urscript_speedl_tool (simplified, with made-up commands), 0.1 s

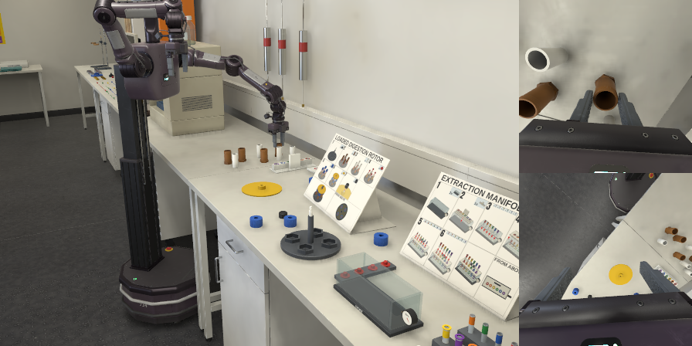R -350 277 2195, 0 100 0, 35 0 94, 110. L 86 742 2676, 0 100 0, 78 0 63, 41. Base. Camera 810, -1 32 95, 100 2 0

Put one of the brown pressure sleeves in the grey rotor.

right: speedl(in_tool([0.000, 0.000, 0.000, 0.00, 0.00, 0.00]), a=5)
right: rq_move(0)
left: speedl(in_tool([0.003, 0.002, 0.000, 0.00, 0.02, 0.00]), a=5)
left: rq_move(241)
set_base([0.000, 0.000, 0.00])
